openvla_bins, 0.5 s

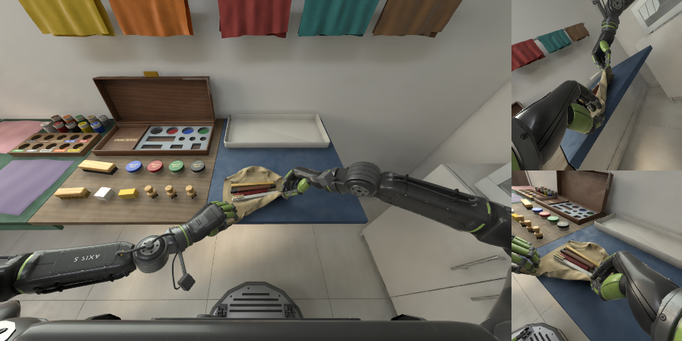R 101 72 553, -49 67 56, -37 -74 56, 0, tips 16 46 121, 21 58 125, 4 54 124, -12 52 121, -28 55 109. L -77 159 541, 44 23 87, -60 79 10, 10, tips 16 -37 122, 21 -61 124, 4 -64 124, -13 -60 121, -27 -62 109. Base. Head 0 49. Camera 1325, 0 -66 -75

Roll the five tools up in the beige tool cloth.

128 128 128 128 128 128 0 128 128 128 128 128 128 128 128 128 128 128 128 128 128 128 128 127 126 128 128 128 15 128 126 128 128 129 128 128 130 128 128 129 128 128 129 128 128 128 128 128 128
